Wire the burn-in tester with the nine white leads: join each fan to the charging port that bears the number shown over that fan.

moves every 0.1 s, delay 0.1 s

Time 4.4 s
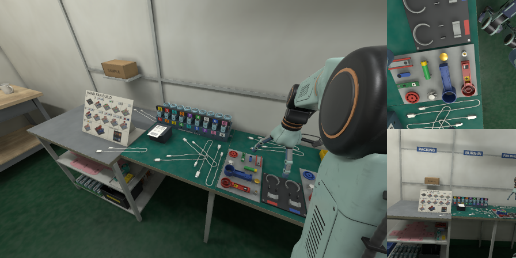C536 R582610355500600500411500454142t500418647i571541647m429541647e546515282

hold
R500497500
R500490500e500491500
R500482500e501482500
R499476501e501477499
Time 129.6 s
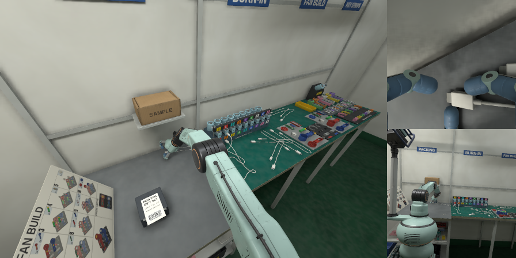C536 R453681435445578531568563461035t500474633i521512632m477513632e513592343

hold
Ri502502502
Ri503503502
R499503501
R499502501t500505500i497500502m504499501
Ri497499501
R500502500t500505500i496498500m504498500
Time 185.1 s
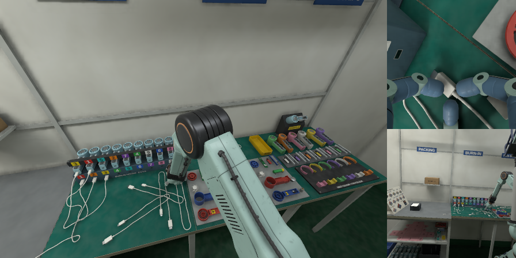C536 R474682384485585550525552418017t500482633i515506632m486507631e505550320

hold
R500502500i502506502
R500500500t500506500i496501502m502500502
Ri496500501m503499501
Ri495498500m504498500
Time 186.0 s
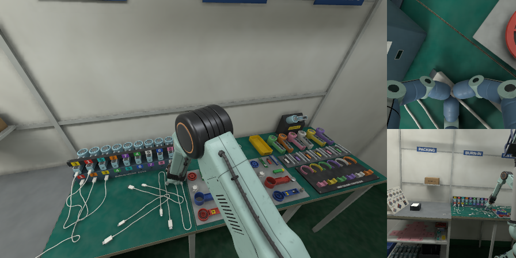C536 R474682384485585550524553419006t500490633i510505634m489506634e505550320

Rt500502498i495497496m505497496
Rt500504497i493496495m507496495
R500500500
R500499500t500504498i492497495m507496495
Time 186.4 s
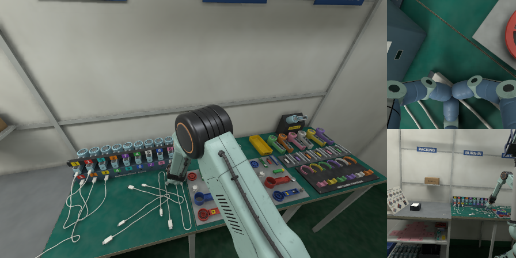C536 R474682384485585550524553419001t500493631i508504633m491504632e505550320

Rt500504499i493497495m507497496
R500498499
R501497496t500503498
R502494493t500503498i492496495m507496495
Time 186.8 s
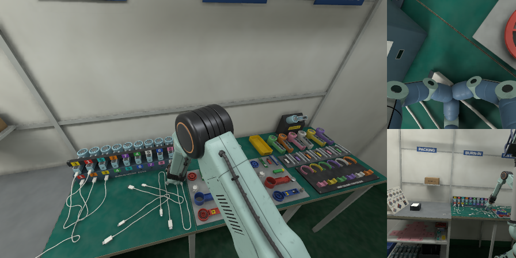C536 R474681384485585550524553419000t500494632i508504633m492505633e505549319

R503488491
R503483490
R503484491
R502488494t500504498
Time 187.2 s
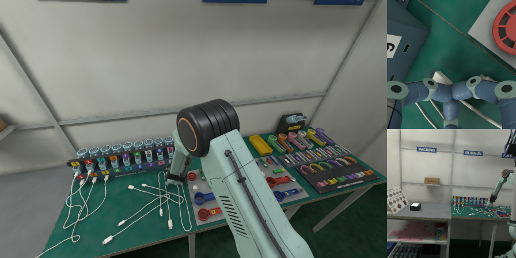C536 R475675380485585551524553419000t500493632i508504633m492504633e506545316

R501493498
hold
hold
R500500500i492496494
R500499500
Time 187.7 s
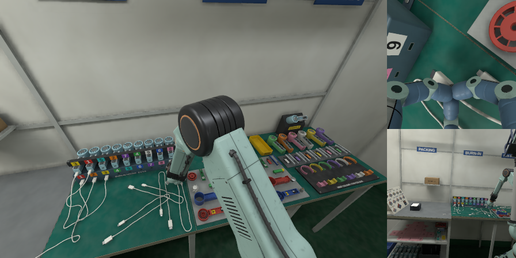C536 R475673379485585550524553419000t500494632i508504633m492504633e508542314

R501493500
R501486500500501500500
R502483499501502500500
R502484499501502500500
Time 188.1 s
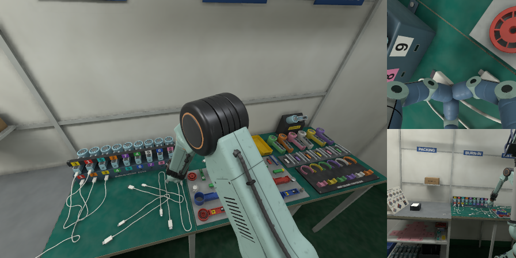C536 R476669379485585551524553418000t500494632i508504633m492504633e509540312

R503491498502504500500
R504499498504506500500
R502506498506507502500
R499509498508506504500
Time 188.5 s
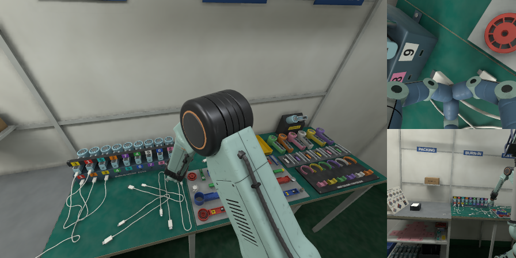C536 R477666378489582556518557420000t500494632i508504633m492504633e509537310

R496510500507505504500
R493510505505503504500
R492512513503502504500
R493515519502501503500
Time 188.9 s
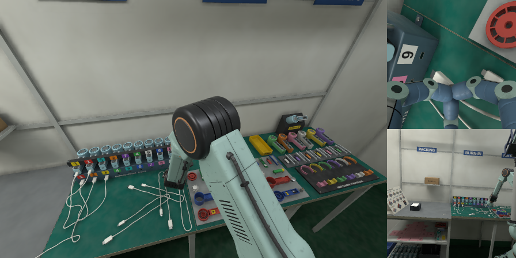C536 R475670380488576563509564424000t500494632i508504633m492504633e505541312

R495513518
R497509513
R499504507
hold
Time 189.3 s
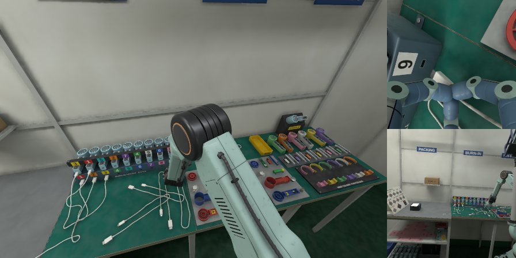C536 R473675386487575564507565425000t500494632i508504633m492504633e503548317

R500500500
hold
hold
hold
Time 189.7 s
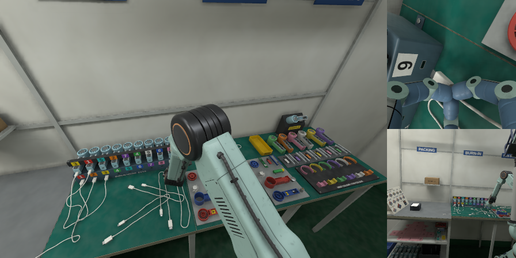C536 R473675387487575564507566425000t500494632i508504633m492504633e503548317

hold
R499499506502501499500
R497499511503501498500
R497500511503501498500
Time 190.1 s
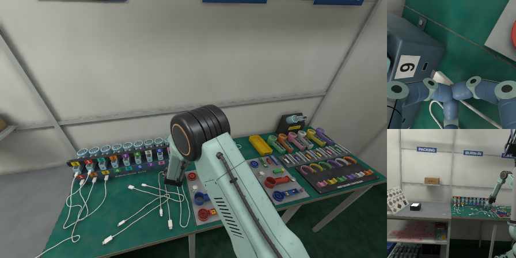C536 R473675388488574566508567426000t500494632i508504633m492504633e503549318

R497501508
R498501504501500499500
hold
hold
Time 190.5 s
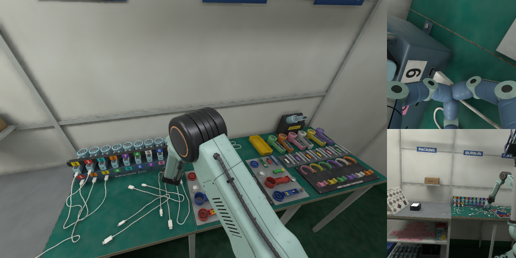C536 R472675391490573568509568428000t500494632i508504633m492504633e502551318

hold
R500500501
R499500502
R499501502
R499502502
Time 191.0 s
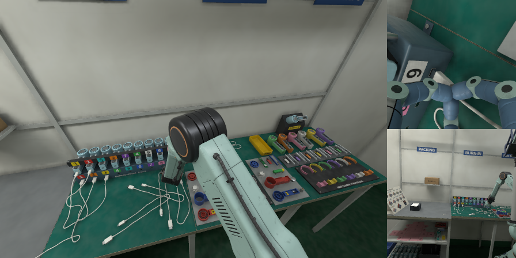C536 R472675392490573568509568428000t500494632i508504633m492504633e501551318

R499501502
R499500503
R499500503
R499500503t500504497i491495493m508496494
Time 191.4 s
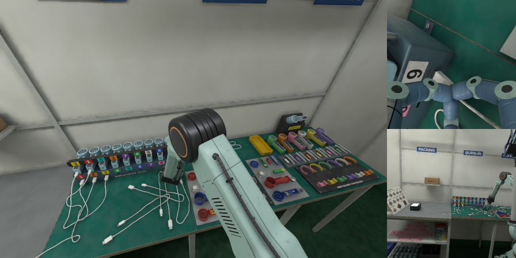C536 R471676393490573568509568428000t500494632i507504633m492504633e501552319

R499500504t500505497i490495493m509495494
R499500505t500505496i490494492m510494492
hold
R500500503
